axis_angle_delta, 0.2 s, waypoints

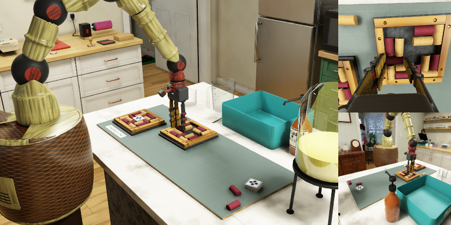R 518 -314 55, 0 -1 -100, -37 -93 1, 44. Base. Camera -879 -1191 832, 76 51 -40, 54 -84 -5

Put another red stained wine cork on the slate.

position: 0.0 0.0 0.0; rotation: -0.23 -0.58 0.78 0.1; gripper: 5.6
base: 0.0 0.0 0.0
